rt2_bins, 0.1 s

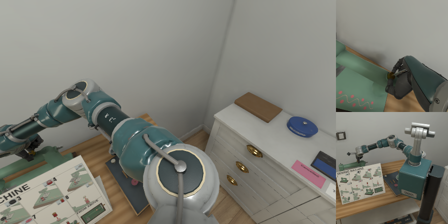R 699 -309 199, 1 -3 -100, 66 -75 3, 9, tips 19 30 107, 18 63 109, 7 45 69, -10 42 62, -21 40 56. Base. Head -80 43. Camera 68 -86 752, 13 -72 -68, -99 -17 0

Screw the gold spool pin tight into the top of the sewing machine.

0 128 128 128 128 128 128 221 127 128 128 129 128 128 128 128 128 128 128 128 128 128 128 128 128 128 128 128
